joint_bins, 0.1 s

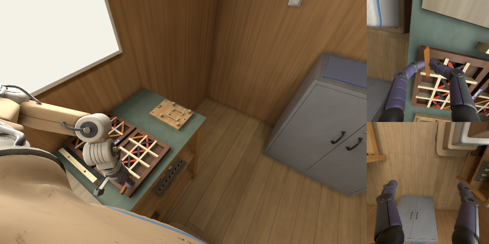R joints -15 133 18 136 -56 26 67, 264 -375 343, 0 0 -100, 0 100 0, 126, tips 0 -74 146, 0 74 147. L joints 30 69 -74 129 -66 -39 60, 163 351 64, 0 -2 -100, -21 98 -2, 3, tips 0 9 145, 0 -11 146. Torso joints 625. Base. Head 31 49. Camera 81 41 692, 56 34 -75, 52 -85 0

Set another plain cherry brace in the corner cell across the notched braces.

128 128 128 128 128 128 128 255 128 128 128 128 128 128 135 123 133 114 125 137 133 0 128 128 128 128 128 128 128 128 128 128 128 128
